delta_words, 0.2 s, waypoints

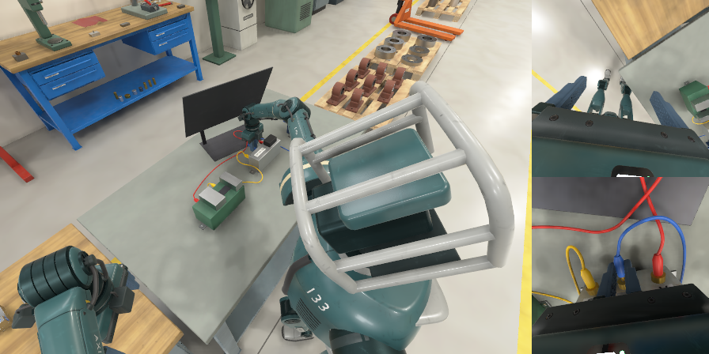R -65 849 956, 2 100 0, 58 -1 81, 14. L -270 540 127, 0 100 0, -12 0 99, 110. Base. Camera 1777, 0 74 67, 100 1 0

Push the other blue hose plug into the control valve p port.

R right 1 up 1 near 2 tipaway 0 close 14 L near 1 B500500500
